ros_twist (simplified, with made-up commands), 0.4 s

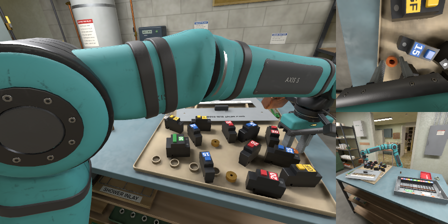R 704 -339 911, -1 0 -100, -68 73 1, 39. Base. Camera 191 -280 1268, 66 57 -49, 63 -78 -6

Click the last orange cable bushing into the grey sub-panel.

twist: {linear: {x: -0.002, y: -0.001, z: -0.002}, angular: {x: 0.00, y: 0.00, z: 0.00}}
gripper: {position: 0.000}
cmd_vel: {linear: {x: 0.000, y: 0.000}, angular: {z: 0.000}}
